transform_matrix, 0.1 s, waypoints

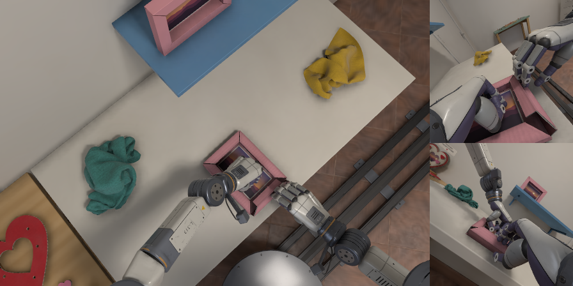R 332 -220 817, 65 8 -76, 75 8 65, 24, tips 15 27 125, 21 66 125, 4 66 125, -12 67 122, -27 69 109. L 418 -211 795, -23 -19 -95, -7 98 -18, 0, tips 21 -44 80, 18 -46 124, 6 -44 74, -10 -40 66, -23 -39 60. Base. Camera 390 -26 1816, 18 -16 -97, -67 -75 0
right matrix: -0.112 0.752 0.649 0.332 0.994 0.083 0.076 -0.220 0.003 0.654 -0.757 0.817; gripper: 0.024; thumb: 0.015 0.027 0.125; index: 0.021 0.066 0.125; middle: 0.004 0.066 0.125; ring: -0.012 0.067 0.122; little: -0.027 0.069 0.109
left matrix: -0.970 -0.068 -0.231 0.418 -0.023 0.981 -0.192 -0.211 0.240 -0.181 -0.954 0.795; gripper: 0.000; thumb: 0.021 -0.044 0.080; index: 0.018 -0.046 0.124; middle: 0.006 -0.044 0.074; ring: -0.010 -0.040 0.066; little: -0.023 -0.039 0.060
base: 0.000 0.000 0.000

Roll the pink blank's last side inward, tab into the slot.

right matrix: -0.112 0.823 0.557 0.342 0.994 0.091 0.066 -0.220 0.004 0.561 -0.828 0.814; index: 0.021 0.067 0.126; middle: 0.004 0.067 0.125; little: -0.027 0.070 0.109
left matrix: -0.970 -0.066 -0.234 0.419 -0.024 0.984 -0.178 -0.209 0.242 -0.167 -0.956 0.781; index: 0.016 -0.056 0.127; little: -0.022 -0.039 0.061
base: 0.000 -0.001 0.000
